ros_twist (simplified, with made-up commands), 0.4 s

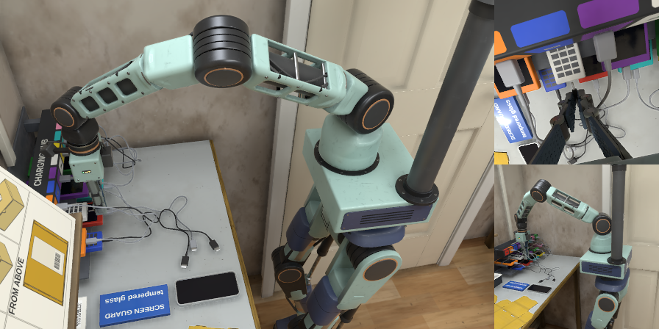R 606 -40 116, 0 0 -100, 4 -100 0, 7. Base. Camera 416 746 929, -15 -73 -67, -98 17 3

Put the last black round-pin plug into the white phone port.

twist: {linear: {x: 0.023, y: 0.000, z: 0.002}, angular: {x: 0.00, y: -0.02, z: 0.00}}
gripper: {position: 0.000}
cmd_vel: {linear: {x: 0.000, y: 0.000}, angular: {z: 0.000}}
